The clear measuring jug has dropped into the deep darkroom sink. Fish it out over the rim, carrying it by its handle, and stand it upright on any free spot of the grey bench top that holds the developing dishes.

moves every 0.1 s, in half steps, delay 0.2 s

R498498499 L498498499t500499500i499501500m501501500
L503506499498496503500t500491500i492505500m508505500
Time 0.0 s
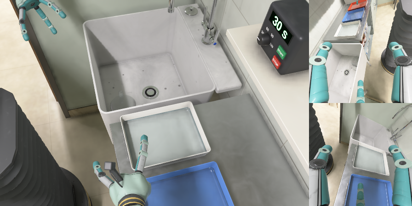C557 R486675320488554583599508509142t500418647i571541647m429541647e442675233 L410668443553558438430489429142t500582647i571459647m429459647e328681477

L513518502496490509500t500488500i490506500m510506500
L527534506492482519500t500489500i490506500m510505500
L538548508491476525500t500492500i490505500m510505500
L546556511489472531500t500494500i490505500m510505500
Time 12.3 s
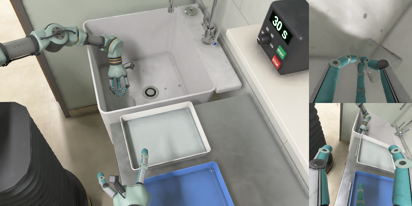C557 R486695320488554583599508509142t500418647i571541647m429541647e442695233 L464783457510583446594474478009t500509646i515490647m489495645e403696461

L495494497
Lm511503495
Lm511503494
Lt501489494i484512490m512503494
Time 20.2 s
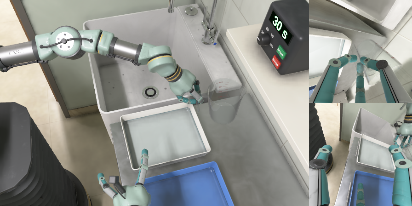C557 R486695320488554584599508509142t500418647i571541647m429541647e442695233 L542707396560580495536478591009t500508646i515491647m491493646e437653409

Lt502491495
L493496503500498500500t501494497i487508493m507500497
Lt500499500i498501499m501500500
Lt500501500i501500500m499499500
Lt500503500i502499500m498499500
L493498500
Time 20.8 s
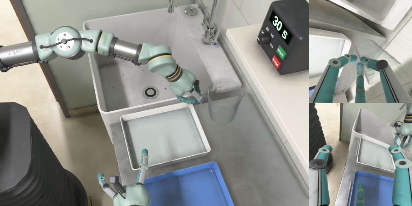C557 R486695320488554584599508509142t500418647i571541647m429541647e442695233 L542706396560580496535479591010t500508647i516490647m490493646e437653409

hold
L493498500t500508500i505498500m495496500
L494496501499500497500t500517500i512494500m485491500
L497496501t500523500i516491500m476487499
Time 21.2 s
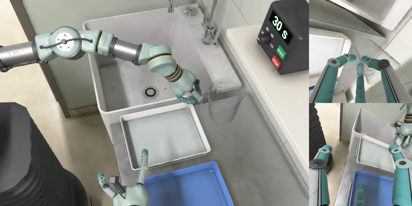C557 R486695320488554584599508509142t500418647i571541647m429541647e442695233 L542706396560580496535478591015t500511647i518489647m488492646e437653409

L499494502501500496500t500517500i511493500m477487499
L500494500501500496500i504497500m487493500
L500492500501500496500m500500501
L500492500501500496500i499501500m505503501
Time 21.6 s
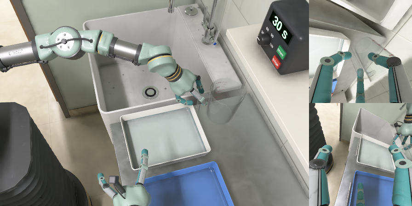C557 R486695320488554584599508509142t500418647i571541647m429541647e442695233 L543706396561579496535478591057t500533647i532482647m466480646e437653409

L499492502501500496500
L497494501t500502500i501500500m501501500
L496494502499500497500
L492492502t500507500i505497500m495497500
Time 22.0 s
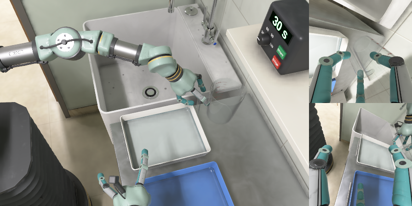C557 R486695320488554584599508509142t500418647i571541647m429541647e442695233 L544705396563578496535477591055t500535647i531482647m468482646e437653408

L483486501499500497500t500512500i510494500m490494500
L470476502m491495500
L457466500501500496500e478450552
L444456502500500493500
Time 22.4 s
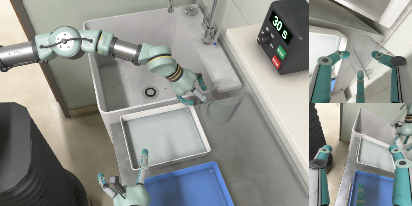C557 R486695320488554584599508509142t500418647i571541647m429541647e442695233 L544704395564577496534477591071t500544647i537479647m462478647e436650411

L433448500498500492500e460432569
L425442498499500490500e452426566
L416442497499500487500e448432569
L414444496499500487500e445436562
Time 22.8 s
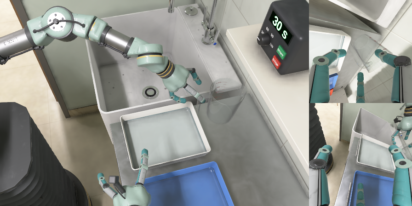C557 R486695320488554584599508509142t500418647i571541647m429541647e442695233 L536698396567575496533475591079t500548647i541476647m459476646e429637422

L416448497499500487500e447450559
L425452498498500489500e454464551
L436460499499500490500e463476543
L452468500500500493500
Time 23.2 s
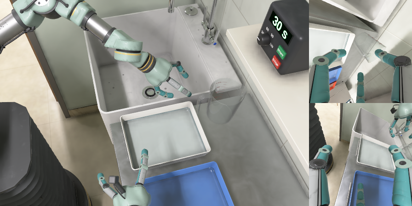C557 R486695320488554584599508509142t500418647i571541647m429541647e442695233 L522689395572569496531473591079t500548647i541476647m459476646e420627433

L469480499
hold
hold
hold
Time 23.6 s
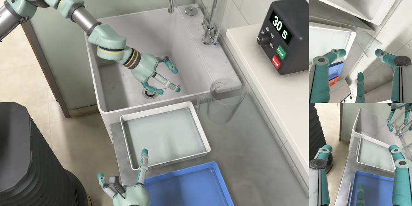C557 R486695320488554584599508509142t500418647i571541647m429541647e442695233 L515684395575566496530472591079t500548647i541476647m459476646e416624437

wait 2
L498498503
L499500502
L501500503
L499500502
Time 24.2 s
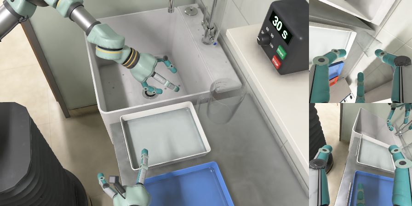C557 R486695320488554584599508509142t500418647i571541647m429541647e442695233 L515684395575567496530472591079t500548647i541476647m459476646e416624437

hold
hold
hold
hold
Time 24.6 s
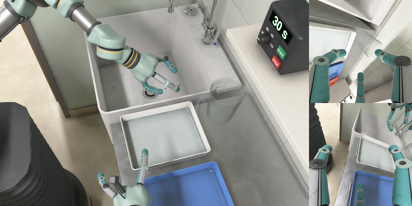C557 R486695320488554584599508509142t500418647i571541647m429541647e442695233 L516684395575567496530472591079t500548647i541476647m459476646e416624437

hold
hold
hold
hold
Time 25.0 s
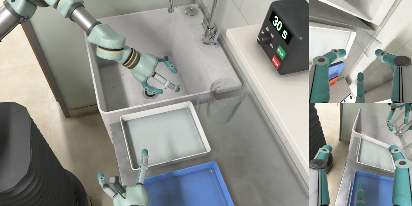C557 R486695320488554584599508509142t500418647i571541647m429541647e442695233 L516684395575567496530472591079t500548647i541476647m459476646e416624437

hold
hold
hold
hold
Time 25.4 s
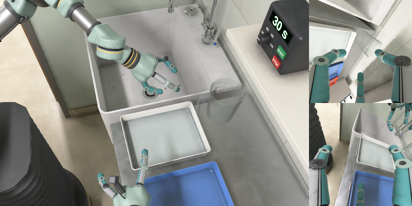C557 R486695320488554584599508509142t500418647i571541647m429541647e442695233 L516684395575567496530472591079t500548647i541476647m459476646e416624437

done
